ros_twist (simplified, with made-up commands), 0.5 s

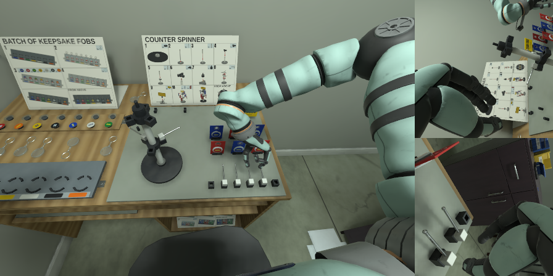R 320 -206 103, -40 13 -91, -29 -96 -1, 14, tips 13 21 104, 12 58 105, 5 37 62. L 332 365 311, 56 -20 -80, -30 85 -43, 14, tips 12 -26 105, 20 -53 106, 6 -53 105. Base. Head -10 48. Camera 110 -13 551, 60 -12 -79, -18 -98 2

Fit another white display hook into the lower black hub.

right_twist: {linear: {x: -0.049, y: -0.067, z: -0.093}, angular: {x: 0.00, y: -0.01, z: 0.25}}
right_gripper: {position: 0.014}
right_thumb: {thumb_x: 0.000, thumb_y: 0.000, thumb_z: 0.000}
right_index: {index_x: 0.000, index_y: 0.000, index_z: 0.000}
right_middle: {middle_x: 0.000, middle_y: 0.000, middle_z: 0.000}
left_twist: {linear: {x: 0.000, y: 0.000, z: 0.000}, angular: {x: 0.00, y: 0.00, z: 0.00}}
left_gripper: {position: 0.015}
left_thumb: {thumb_x: 0.000, thumb_y: 0.000, thumb_z: 0.000}
left_index: {index_x: 0.000, index_y: 0.000, index_z: 0.000}
left_middle: {middle_x: 0.000, middle_y: 0.000, middle_z: 0.000}
cmd_vel: {linear: {x: 0.000, y: 0.000}, angular: {z: 0.000}}
head: {pan: 0.00, tilt: 0.00}
